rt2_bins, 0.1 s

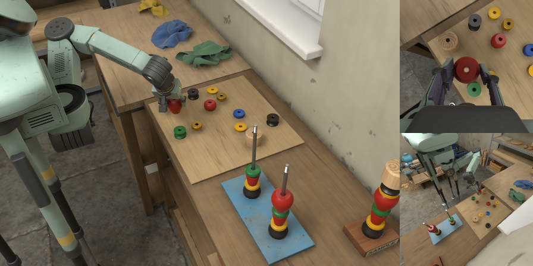R 583 131 111, 31 39 -87, 79 -61 0, 54. Base. Camera 217 -881 953, 30 67 -68, 89 -46 -6

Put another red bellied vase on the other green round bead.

0 130 112 138 128 127 118 160 128 128 128
